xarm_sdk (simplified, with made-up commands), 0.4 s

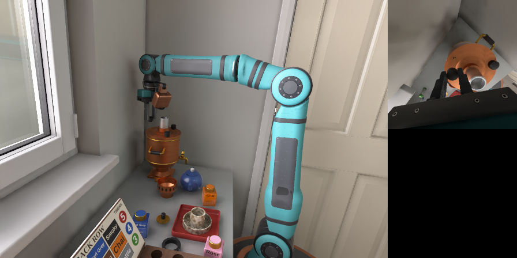R 652 106 287, 0 0 -100, -21 -98 0, 25. Camera -66 806 558, 54 -79 -30, -81 -58 8
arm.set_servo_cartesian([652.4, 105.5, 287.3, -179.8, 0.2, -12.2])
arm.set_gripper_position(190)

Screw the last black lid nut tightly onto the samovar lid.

arm.set_servo_cartesian([665.2, 91.7, 257.7, -180.3, 0.1, -2.7])
arm.set_gripper_position(0)
